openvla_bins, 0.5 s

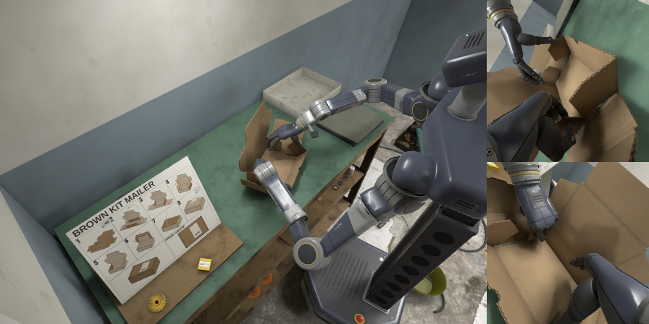R 180 -59 1307, -4 67 74, -100 -4 -2, 96, tips 15 -20 119, 21 111 122, 4 114 121, -12 115 117, -28 110 98. L 63 72 1252, -37 48 79, -42 67 -61, 0, tips 18 -37 106, 19 -51 107, 6 -46 60, -10 -43 56, -22 -42 51. Base. Camera 1840, -1 -67 -74

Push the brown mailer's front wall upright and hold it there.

159 105 114 136 149 195 255 128 127 128 128 128 128 128 128 128 128 128 128 128 129 127 128 128 128 128 128 128 0 128 128 128 128 128 128 128 128 128 128 128 128 128 128 128 128 128 128
